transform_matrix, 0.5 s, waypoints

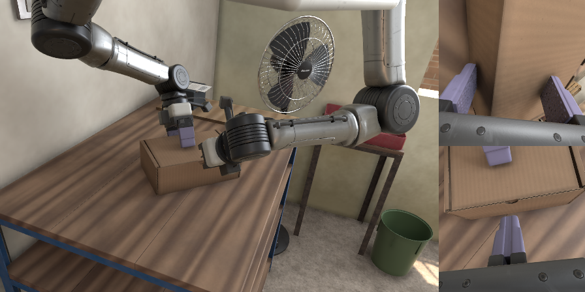R 139 39 954, 72 -20 -67, -27 -96 0, 0. L 304 1 908, -48 14 -86, -83 24 50, 84. Base. Camera -322 477 1329, 63 -62 -47, -67 -74 8
right matrix: 0.641 -0.274 0.717 0.139 -0.185 -0.962 -0.202 0.039 0.744 -0.003 -0.668 0.954; gripper: 0.000
left matrix: -0.274 -0.831 -0.484 0.304 -0.962 0.237 0.137 0.001 0.000 0.503 -0.864 0.908; gripper: 0.084
base: 0.000 0.000 0.000

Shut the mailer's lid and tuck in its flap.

right matrix: 0.645 -0.257 0.719 0.138 -0.159 -0.966 -0.203 0.032 0.747 0.016 -0.664 0.957; gripper: 0.033
left matrix: -0.274 -0.832 -0.483 0.307 -0.962 0.237 0.138 0.001 -0.001 0.502 -0.865 0.909
